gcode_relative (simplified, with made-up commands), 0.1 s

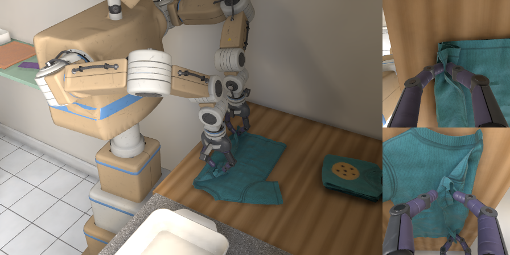R 387 -74 949, 2 21 -98, -99 11 1, 24, tips 0 -22 146, 0 19 146. L 375 142 930, 2 21 -98, 99 -11 -1, 0, tips 0 6 147, 0 -9 148. Base. Camera 679 -906 1720, -34 74 -58, 91 42 0

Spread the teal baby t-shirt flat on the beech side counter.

T1 G91 G1 X0.0 Y0.3 Z0.1 A0.0 B0.0 C0.0 S41.7
